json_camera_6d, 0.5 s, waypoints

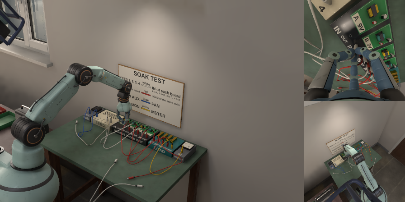R -174 134 2038, -2 89 45, 100 6 -7, 1, tips 0 -7 146, 9 5 148, -7 3 146. Base. Camera 1131, 3 -89 -45
{"arm": {"position": [-0.174, 0.134, 2.038], "rotation": [0.093, -0.449, 0.889, 0.995, 0.062, -0.074], "gripper": 0.001, "thumb": [0.000, -0.007, 0.146], "index": [0.009, 0.005, 0.148], "middle": [-0.007, 0.003, 0.146]}, "base": [0.000, 0.000, 0.000]}

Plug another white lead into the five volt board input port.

{"arm": {"position": [-0.169, 0.134, 2.042], "rotation": [0.093, -0.449, 0.889, 0.995, 0.062, -0.073], "gripper": 0.000, "thumb": [0.000, -0.006, 0.145], "index": [0.000, 0.001, 0.143], "middle": [-0.004, 0.003, 0.145]}, "base": [0.000, 0.000, 0.000]}
